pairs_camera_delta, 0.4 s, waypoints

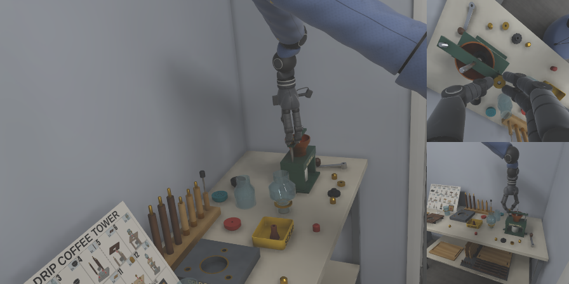R 264 -18 1643, 14 92 37, 9 36 -93, 16, tips 0 -20 176, 15 19 178, -15 19 178. Base. Camera 1620, -13 -92 -37

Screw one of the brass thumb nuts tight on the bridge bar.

position x=-1 y=+0 z=-1 rotation rx=+0.5 ry=+1.6 rz=+0.4 grip=+4 thumb thumb_x=+0 thumb_y=-3 thumb_z=+0 index index_x=+0 index_y=+3 index_z=+0 middle middle_x=+0 middle_y=+2 middle_z=+0
